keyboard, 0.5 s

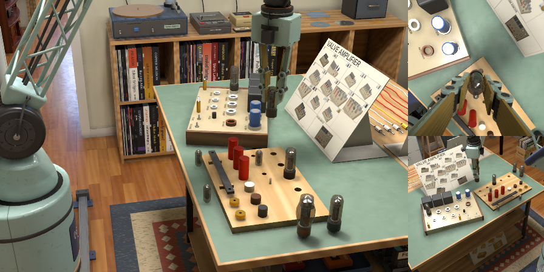R 203 601 1466, 1 100 -1, 84 -1 -55, 29. Camera 809, 0 45 89, 100 0 0

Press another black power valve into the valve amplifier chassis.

> a32 r12 w113 x29
